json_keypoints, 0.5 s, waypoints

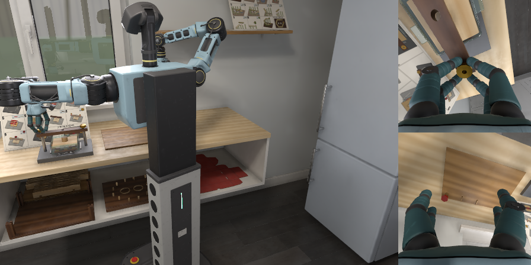R 348 -218 317, 0 0 -100, 0 100 0, 112, tips 19 -66 131, 19 66 131, -19 66 131, -19 -66 131. L 459 396 144, 0 0 -100, -76 66 0, 7, tips 18 11 131, 19 -12 131, -19 -12 131, -19 12 131. Base. Camera -1012 560 656, 73 -56 -38, -61 -79 1
{"right": {"points": [348.1, -218.3, 437.0, 347.9, -284.0, 316.9, 347.9, -152.3, 317.0], "thumb": [18.6, -65.9, 131.1], "index": [18.6, 65.7, 131.2], "middle": [-18.6, 65.7, 131.2], "ring": [-18.6, -65.7, 131.2]}, "left": {"points": [458.8, 395.2, 263.6, 448.5, 404.5, 143.6, 468.7, 386.9, 143.6], "thumb": [18.4, 11.1, 131.1], "index": [18.6, -11.9, 131.1], "middle": [-18.6, -11.8, 131.2], "ring": [-18.6, 12.2, 131.2]}, "base": [0.0, 0.0, 0.000]}

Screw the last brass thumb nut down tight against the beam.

{"left": {"points": [459.0, 394.6, 263.3, 451.3, 401.7, 143.4, 466.4, 388.6, 143.3], "thumb": [18.5, 4.0, 129.6], "index": [18.6, -2.2, 128.6], "middle": [-18.6, -2.6, 128.9], "ring": [-18.6, 4.1, 128.4]}, "base": [0.0, 0.2, 0.000]}
